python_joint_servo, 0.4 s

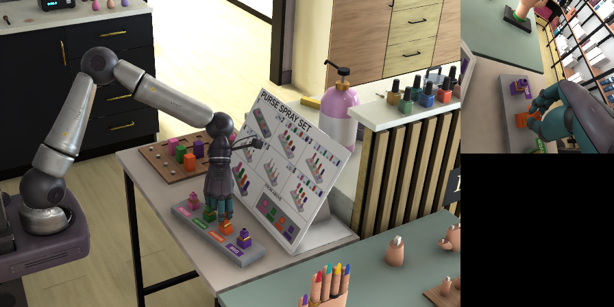R joints -24 41 -52 92 -6 64 98, 487 -205 83, 0 0 -100, -45 -89 0, 7, tips 18 37 123, 24 56 123, 5 61 125, -10 43 56, -22 42 51. Torso joints 557. Base. Camera -84 -1344 1033, 39 76 -51, 89 -45 1
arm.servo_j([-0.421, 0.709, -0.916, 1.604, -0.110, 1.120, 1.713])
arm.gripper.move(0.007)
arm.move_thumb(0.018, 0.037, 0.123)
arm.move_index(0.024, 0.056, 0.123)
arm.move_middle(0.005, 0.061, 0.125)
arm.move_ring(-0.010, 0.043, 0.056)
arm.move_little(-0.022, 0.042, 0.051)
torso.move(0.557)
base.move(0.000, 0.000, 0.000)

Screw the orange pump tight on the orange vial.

arm.servo_j([-0.429, 0.696, -0.915, 1.620, -0.125, 1.097, 1.695])
arm.gripper.move(0.011)
arm.move_thumb(0.014, 0.034, 0.123)
arm.move_index(0.025, 0.060, 0.124)
arm.move_middle(0.004, 0.063, 0.125)
arm.move_ring(-0.011, 0.042, 0.056)
arm.move_little(-0.021, 0.042, 0.051)
